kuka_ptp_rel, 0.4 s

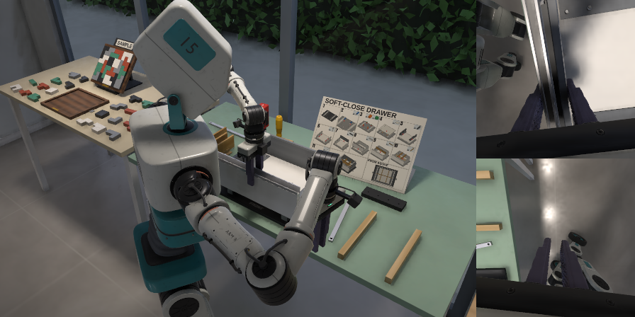R joints 106 82 -84 123 -75 107 113, 330 -360 214, -1 0 -100, -94 -35 0, 18. L joints 101 29 -95 123 99 -85 33, 327 76 133, 0 0 -100, 86 50 0, 37. Torso joints 401. Base. Camera -115 -1039 1027, 27 79 -56, 94 -35 -4

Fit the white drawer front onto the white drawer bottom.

L: PTP_REL {A1 -1.70, A2 -0.15, A3 -1.50, A4 0.24, A5 -2.55, A6 1.20, A7 0.37}
L: GRIP(0.4)
